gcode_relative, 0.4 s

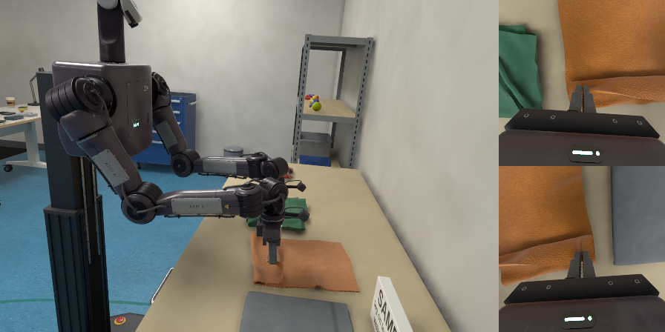R 584 -128 873, 8 0 -100, -1 -100 0, 4. L 580 80 874, 8 0 -100, -1 -100 0, 2. Base. Camera 597 -1002 1417, -11 95 -29, 99 13 6

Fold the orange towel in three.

T1 G91 G1 X-41.4 Y0.2 Z21.1 A0.2 B-6.0 C0.0 S0.0
T2 G91 G1 X-37.1 Y-0.1 Z21.6 A0.2 B-6.7 C0.0 S4.2
